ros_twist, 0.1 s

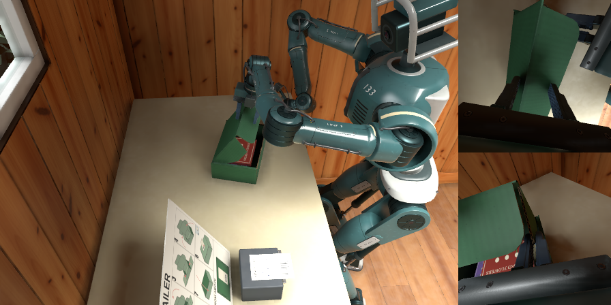R 471 -110 122, 89 -6 -45, -9 -100 -4, 7. L 480 -5 199, 17 -1 -99, -99 3 -17, 51. Base. Camera 331 1033 1023, 15 -71 -69, -98 -19 -2

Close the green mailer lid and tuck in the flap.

right_twist: {linear: {x: -0.003, y: 0.005, z: 0.002}, angular: {x: 0.00, y: 0.00, z: 0.00}}
right_gripper: {position: 0.017}
left_twist: {linear: {x: 0.001, y: -0.001, z: -0.003}, angular: {x: 0.00, y: -0.02, z: -0.04}}
left_gripper: {position: 0.049}
cmd_vel: {linear: {x: 0.000, y: 0.000}, angular: {z: 0.00}}
